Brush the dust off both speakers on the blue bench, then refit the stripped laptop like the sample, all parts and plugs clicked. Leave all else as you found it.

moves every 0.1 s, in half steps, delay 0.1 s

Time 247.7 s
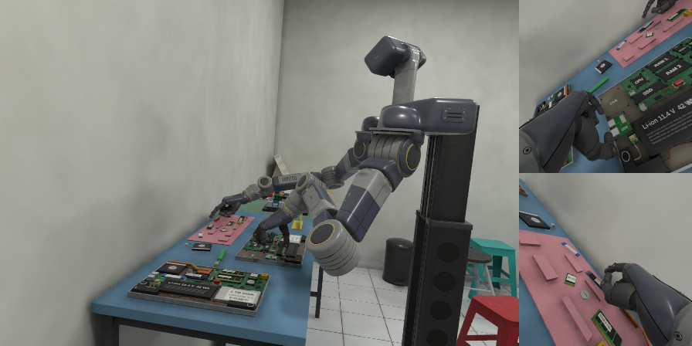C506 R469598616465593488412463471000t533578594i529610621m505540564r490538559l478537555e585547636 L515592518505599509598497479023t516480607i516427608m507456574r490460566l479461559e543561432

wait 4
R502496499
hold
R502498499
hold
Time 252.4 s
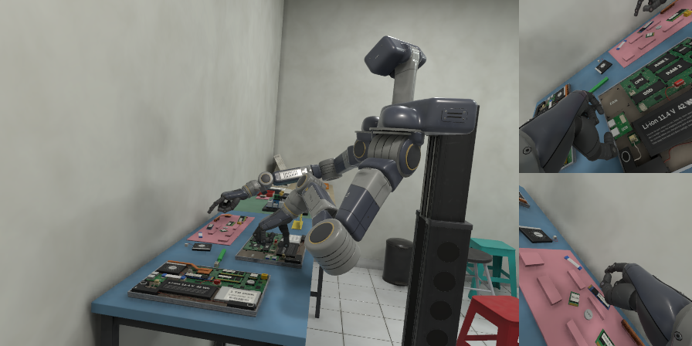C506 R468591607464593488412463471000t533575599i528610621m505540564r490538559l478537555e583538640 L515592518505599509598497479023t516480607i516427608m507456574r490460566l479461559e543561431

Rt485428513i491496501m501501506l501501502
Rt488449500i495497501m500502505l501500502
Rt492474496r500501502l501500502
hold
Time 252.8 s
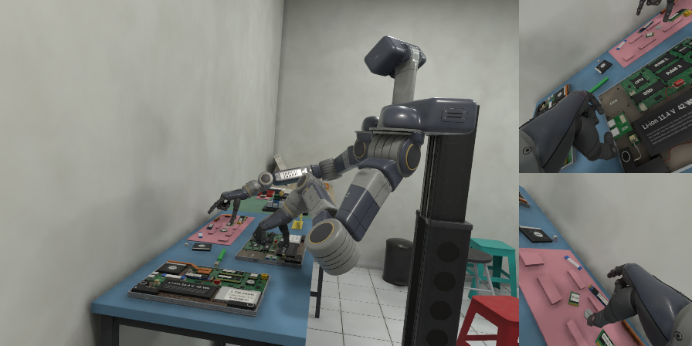C506 R468591607464593488412463471062t518497626i516606623m506542572r490539564l479538557e583538639 L515592518505599509598497479023t516480607i516427608m507456574r490460566l479461559e543561431

Rt499497499m500501501l500501501
R498500496501502497500t500506501i500490502r500501502l500501501e486480503
R484502490500512487500t500511501i500489501l500501501e445424506
R471504483502520477500t500513501i500486499e410388494
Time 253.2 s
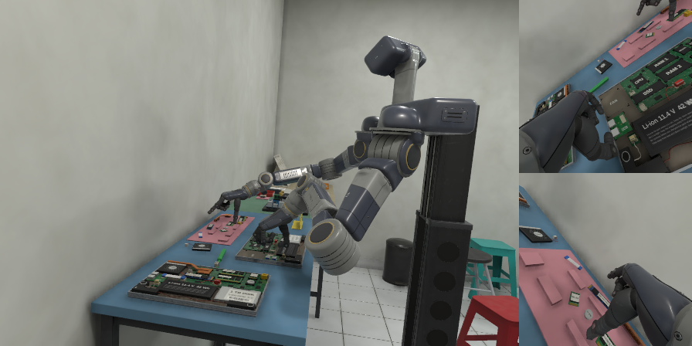C506 R468592607465593489411463471069t515489623i515603624m506544574r490540565l479539559e582537640 L515592518505599509598497479023t516480607i516427608m507456574r490460566l479461559e543561431

R462504479503524471500t500511498i500488492e402410474
R449510474506532463500t500511492i500486483e401456449
R444514474509538460500t501513483i501489485
R461510480506530472500t501510485i501490491
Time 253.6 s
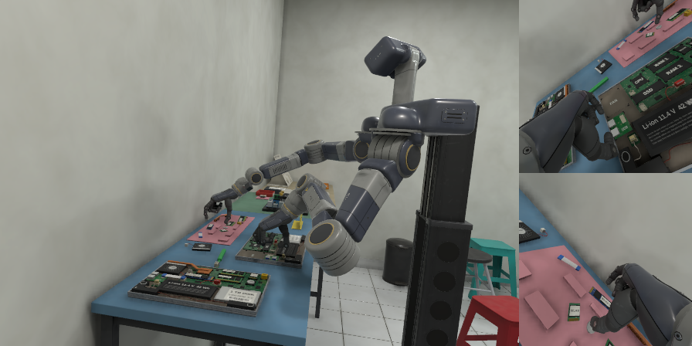C506 R460594603485599496402485488042t515506622i515583617m506544574r490540566l479539560e562519634 L515592518505599509598497479023t516480607i516427608m507456574r490460566l479461559e543561432

R483506488504516485500t500511490i501491498
R496504497t500510496i500496499 L504498500
R502500499502502499500t500503499
Rt500501499i501496499m500500498r500500498l500500499
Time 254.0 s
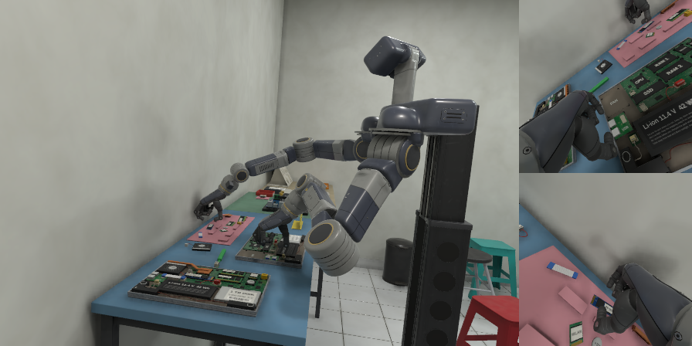C506 R454596601500600501400500502022t516520607i517571608m506544574r490540566l479539560e551518625 L515592518505599509598497479023t516480607i516427608m507456574r490460566l479461559e543561432

Ri500498500m500499500r499500500l501500500
Rt500502500m500500501
Rt500501500m500500501r500500501l500500501
Rt500502499i500497499m500500499r500500499l500500499
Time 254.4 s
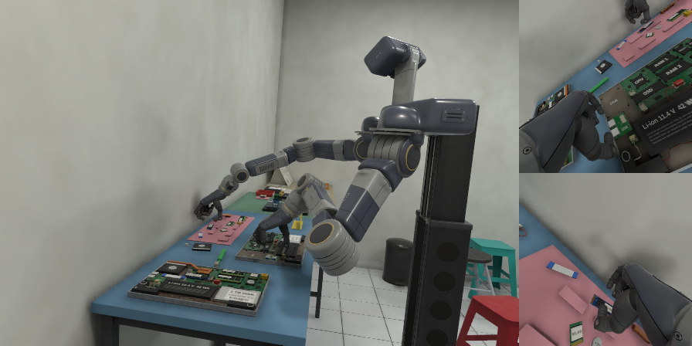C506 R454596601500600501400500502019t516522606i517570607m506543574r490540566l479539560e550517625 L515592518505599509598497479023t516480607i516427608m507456574r490460566l479461559e543561432

R503498501t500501500i500499500m500500499r501500500l500500499
R504498503498500501500t501503499i501497499m500500499r500500498
Rt501501501i500501501m500500501r500500501l500500501
hold
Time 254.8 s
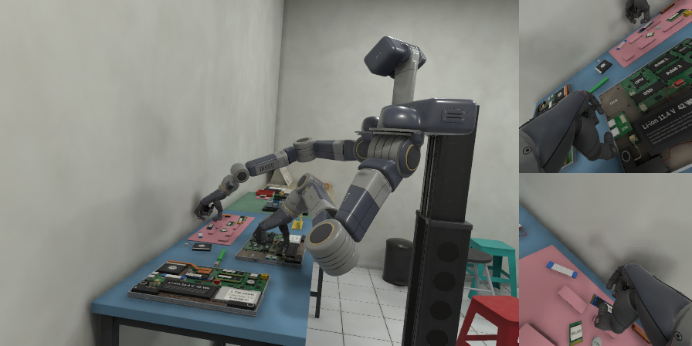C506 R454596601500600500400500503016t517524606i517568607m506543573r490540565l479539559e551518625 L515592518505599509598497479023t516480607i516427608m507456574r490460566l479461559e543561432

Rr500500501
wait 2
R504518498
R505536497502502499500
R505538497
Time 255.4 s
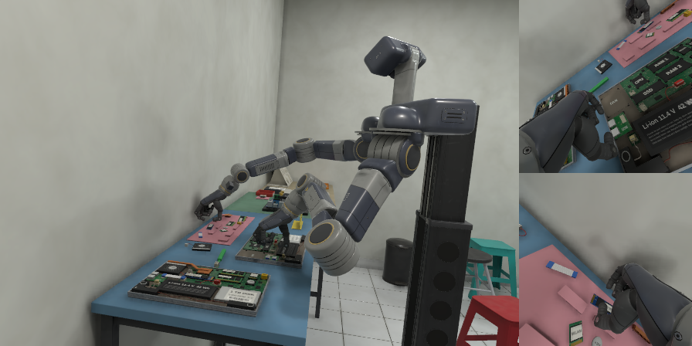C506 R455598601500600500400499502017t517524607i517569608m506543574r490540566l478539560e551519625 L515592518505599509598497479023t516480607i516427608m507456574r490460566l479461559e543561432

R504530498
R503520501
hold
R504502498
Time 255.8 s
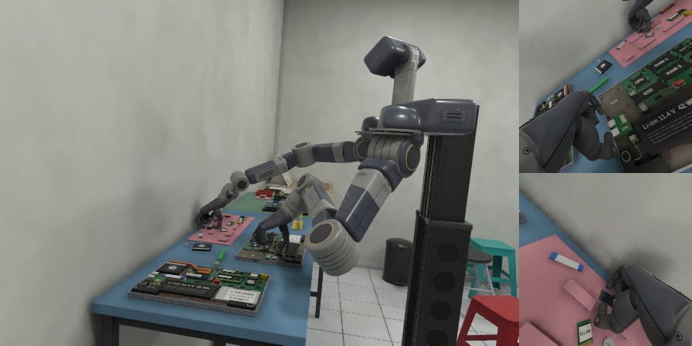C506 R455605601500600501400500503017t517524607i517569607m506543574r490540566l478539560e550523624 L515592518505599509598497479023t516480607i516427608m507456574r490460566l479461559e543561432

hold
Ri500501500
Ri499501500
Rt500504500i500496501
Rt500505500i500496501
Ri500495501
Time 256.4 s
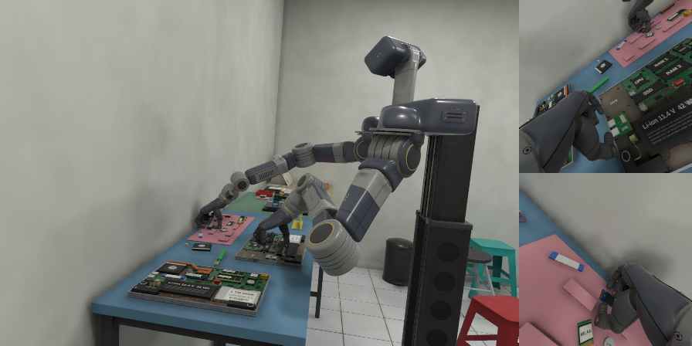C506 R455605601500600501400500503013t517527607i517567608m506543574r490540566l478539560e550523624 L515592518505599509598497479023t516480607i516427608m507456574r490460566l479461559e543561432

Ri500495500
Rt500502500i501495500
R504502500i501495500
Rt500503500i501495500
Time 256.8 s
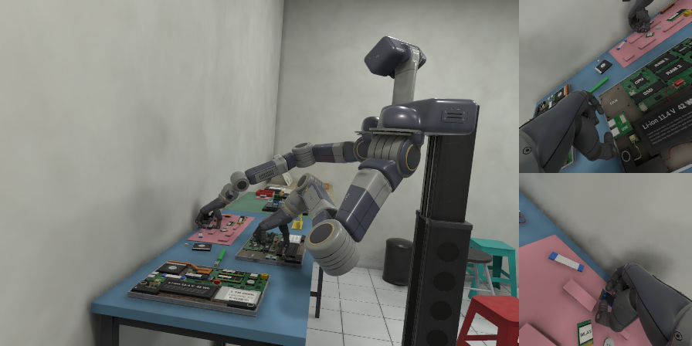C506 R455605601500600501400500503008t518529607i518563608m506543574r490540566l478539560e550523624 L515592518505599509598497479023t516480607i516427608m507456574r490460566l479461559e543561432

Rt500501500i500499500
Rt500501499i500498499m500500499r500500499l501500499
Rt500503498i500496498m500500497r500500497l501500497
hold
R504494500t500504498i501495498m500500497r500500497l501500497
R504486500m500500497r500500497l500500497e495488498
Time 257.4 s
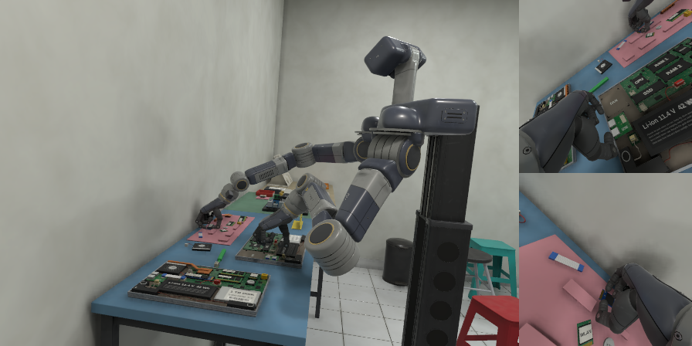C506 R455605601500600501400500503008t518530607i518563608m506543571r490540564l479539557e550523624 L515592518505599509598497479023t516480607i516427608m507456574r490460566l479461559e543561432

R502470499m500500497r500500497
R501460497m500500497r500500497l500500498
R502466499
R502474499m500500497r500501498l500501498
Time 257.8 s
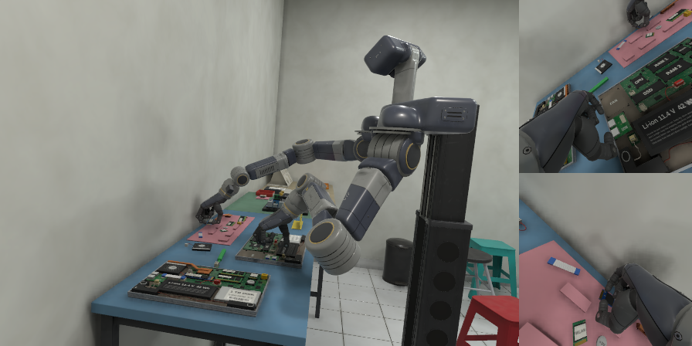C506 R455599601500600501400500503008t518530607i518563608m506543568r490540560l479539554e550519625 L515592518505599509598497479023t516480607i516427608m507456574r490460566l479461559e543561431

R502486499499500498500
R502492499
Rm500501499r499501499l500501499
hold
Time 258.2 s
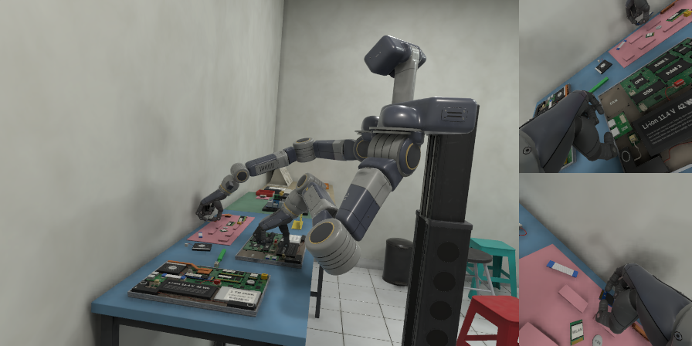C506 R455596601501600501400501503008t518530607i518563608m506543565r490541558l478540553e551518625 L515592518505599509598497479023t516480607i516427608m507456574r490460566l479461559e543561431

hold
R515486490500482500500 L490488462500496500500
R529476478500464500500 L477478424498494501500e530474435
R540480469500450500500e531512525 L469470399496492502500e543462420
R546492463500438500500e530530519 L466466389496492500500e555456418
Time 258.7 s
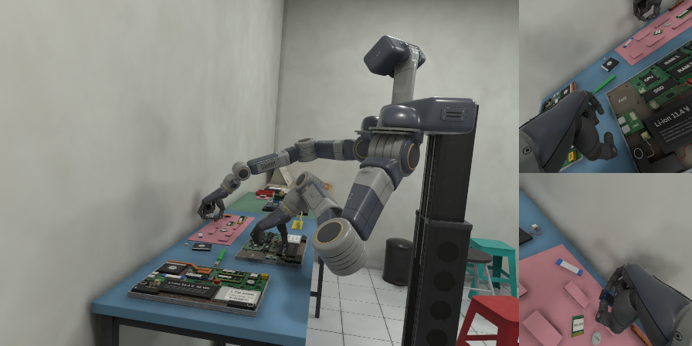C506 R459593598501600501401501485008t518530607i518563608m506544565r490541558l478541552e555518629 L512589507504600508598497482023t516480607i516427608m507456574r490460566l479461559e549556420

R546498463497434499500e527542513 L465466386496492500500e567454424
R546502463497434499500e519544506 L463468387496492502500e572456434
R546500463498434501500e511538499 L463466387496492502500e572456443
R548500462500432500500e504532494 L464466384496490502500e567456455
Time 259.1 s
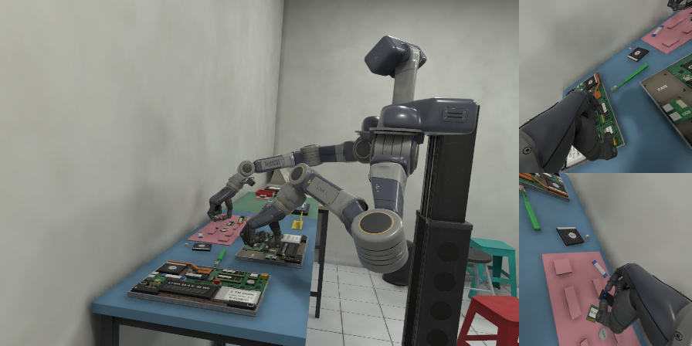C506 R468593591501600500416501445008t518530607i518563608m506544565r490541558l478541552e560525632 L505583485503600506599498488023t516480607i516427608m507456574r490460566l479461559e561548408

R547500465499432498500e494526488 L464466384496490502500
R546500463499434498500e487518484 L465466386496492502500
R547498465498434501500e483510484 L463466387496492502500
R549500464497434499500e479506481 L464466388496490502500
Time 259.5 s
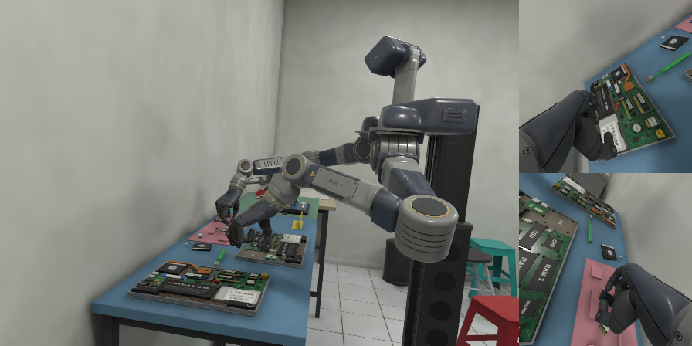C506 R478593583501600500453501412008t518530607i518563608m506544565r490541558l478541552e560530630 L497575459502600504600498494023t516480607i516427608m507456574r490460566l479461559e576539400

R547500465499434498500e472506476 L466468392496492502500
R546498463500434500500e469500475 L469470404496492502500
R547500465498436501500e469500475 L481480436496494502500
R545500466497436499500e470498472 L491490469
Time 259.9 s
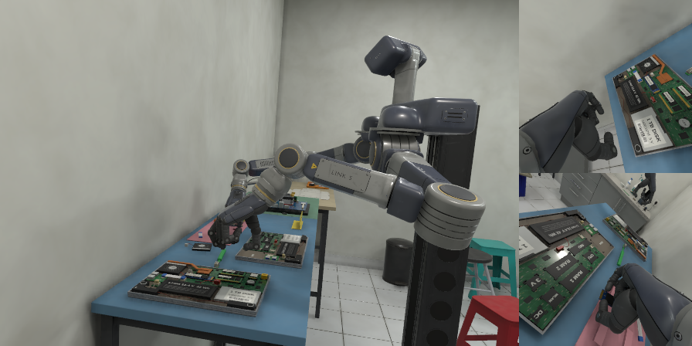C506 R490593574501600500509500400008t518530607i518563608m506544565r490541558l478541552e554531625 L489568433501600501600499502023t516480607i516427608m507456574r490460566l479461559e583532397

R547500465499434498500e469496469 L499496489
R548498467500434500500e469494469 L501496497
R547498465498434501500e471494470 L503498501
R547498465498436501500e470494468
